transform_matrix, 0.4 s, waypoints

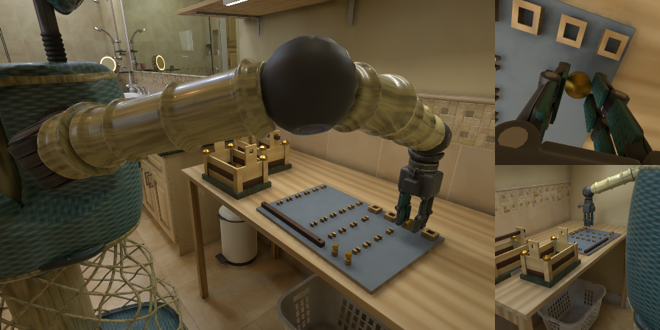R 883 -377 72, 0 0 -100, 27 -96 0, 30. Base. Camera 283 -859 491, 27 89 -36, 95 -30 -3
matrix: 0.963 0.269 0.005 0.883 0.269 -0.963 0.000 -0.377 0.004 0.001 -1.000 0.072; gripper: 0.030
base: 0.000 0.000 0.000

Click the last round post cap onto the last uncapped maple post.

matrix: 0.957 0.290 -0.003 0.793 0.290 -0.957 0.001 -0.275 -0.002 -0.002 -1.000 0.138; gripper: 0.000
